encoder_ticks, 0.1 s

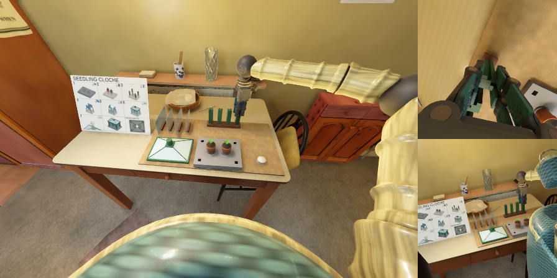R joints 107 34 77 95 103 86 -41, 783 -97 877, 0 -1 -100, -99 -17 0, 21. Torso joints 470. Camera 131 7 1320, 69 7 -72, 9 -100 0
3263,2439,2921,3131,3220,3021,1580,21,470

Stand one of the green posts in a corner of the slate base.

3268,2440,2923,3131,3225,3026,1579,0,470
